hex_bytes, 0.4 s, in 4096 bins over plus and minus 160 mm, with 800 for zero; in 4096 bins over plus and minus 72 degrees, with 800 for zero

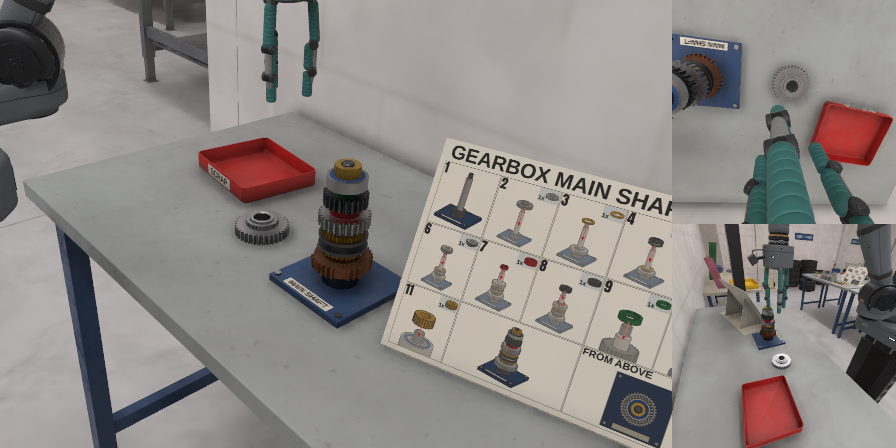R -63 338 1022, 0 100 1, -100 0 -4, 56. Camera 614, 3 49 87, 100 -5 0

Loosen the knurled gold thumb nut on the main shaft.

BE65357D6806805CBF902
